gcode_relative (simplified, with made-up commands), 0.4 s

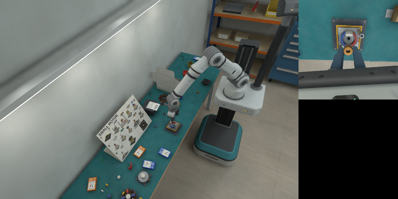R 470 -355 126, -1 0 -100, -100 -4 1, 20. Base. Camera 1222 -25 1273, -55 -38 -74, -46 88 -11

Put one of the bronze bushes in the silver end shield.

G91 G1 X-1.9 Y-0.1 Z-3.3 A-0.2 B-0.1 C-1.3 S8.6
